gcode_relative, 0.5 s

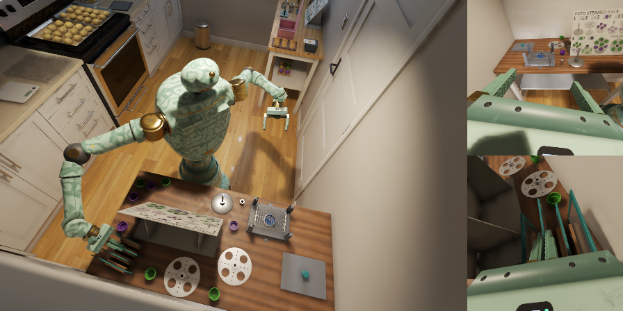R 365 -606 99, 64 42 -64, 52 -85 -3, 3. L 312 336 259, 66 -66 -35, -75 -61 -27, 110. Base. Camera 776 -384 1164, -41 38 -83, 60 80 7

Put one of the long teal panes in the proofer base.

T1 G91 G1 X0.7 Y-0.4 Z17.0 A-0.2 B-0.1 C0.0 S0.0
